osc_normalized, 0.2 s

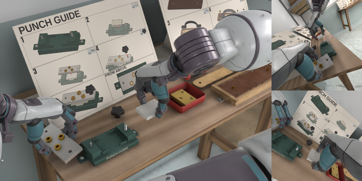R 636 48 829, 2 -3 -100, 100 6 2, 26, tips 22 26 153, 22 91 154, 9 54 82. L 686 308 799, 1 -21 -98, -17 96 -21, 48, tips 22 -24 153, 34 -92 155, 9 -93 155. Camera 36 544 1442, 65 -48 -59, -58 -81 2

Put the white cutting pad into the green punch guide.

[-0.011, 0.233, 0.070, -0.027, -0.035, -0.013, 0.81, 0.000, 0.000, 0.000, 0.000, 0.000, 0.000, 0.000, 0.001, -0.012, 0.000, 0.001, 0.000, 0.000, 0.000, 0.000, 0.44, 0.000, 0.000, 0.000, 0.000, 0.000, 0.000, 0.000, 0.000, 0.000]
